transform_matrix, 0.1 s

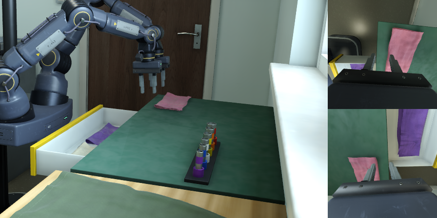R 500 150 849, 10 0 -99, -99 0 -10, 39. L 500 306 849, 10 0 -100, 100 0 10, 41. Base. Camera 912 -1481 1206, -20 95 -25, 97 22 6
right matrix: 0.003 -0.995 0.102 0.500 -1.000 -0.003 -0.005 0.150 0.005 -0.102 -0.995 0.849; gripper: 0.039
left matrix: 0.002 0.995 0.098 0.500 1.000 -0.002 -0.002 0.306 -0.002 0.098 -0.995 0.849; gripper: 0.041
base: 0.000 0.000 0.000

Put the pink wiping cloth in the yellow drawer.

right matrix: 0.002 -0.995 0.101 0.521 -1.000 -0.002 -0.001 0.172 0.001 -0.101 -0.995 0.846; gripper: 0.043
left matrix: 0.002 0.996 0.094 0.520 1.000 -0.002 0.005 0.328 0.005 0.094 -0.996 0.847
